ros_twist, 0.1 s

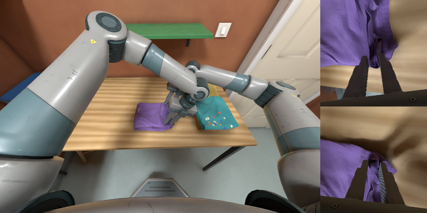R 597 -52 51, 1 39 -92, -3 -92 -39, 22. L 457 -50 51, 1 39 -92, -2 -92 -39, 22. Base. Head 0 49. Camera 134 -3 555, 66 0 -75, 0 -100 0

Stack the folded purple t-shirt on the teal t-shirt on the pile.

right_twist: {linear: {x: 0.003, y: 0.009, z: 0.085}, angular: {x: -0.60, y: 0.02, z: 0.00}}
right_gripper: {position: 0.022}
left_twist: {linear: {x: 0.015, y: 0.008, z: 0.082}, angular: {x: -0.54, y: -0.01, z: 0.00}}
left_gripper: {position: 0.022}
cmd_vel: {linear: {x: 0.000, y: 0.000}, angular: {z: 0.00}}
head: {pan: 0.00, tilt: 0.00}
